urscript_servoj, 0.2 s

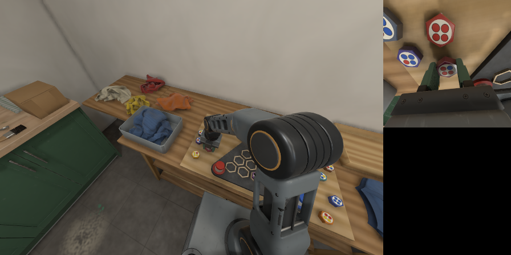R joints -36 22 115 0 44 38, 388 236 45, 0 -1 -100, -3 -100 1, 38. Torso joints 511. Base. Camera 12 195 635, 60 23 -76, 36 -93 0
servoj([-0.6265, 0.3758, 2.0102, -0.0067, 0.7638, 0.6640])
rq_move(152)
set_torso([0.511])
set_base([0.000, 0.000, 0.0000])

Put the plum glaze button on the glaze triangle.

servoj([-0.5732, 0.2616, 2.1057, -0.0074, 0.7831, 0.6108])
rq_move(173)
set_base([0.000, 0.000, -0.0004])
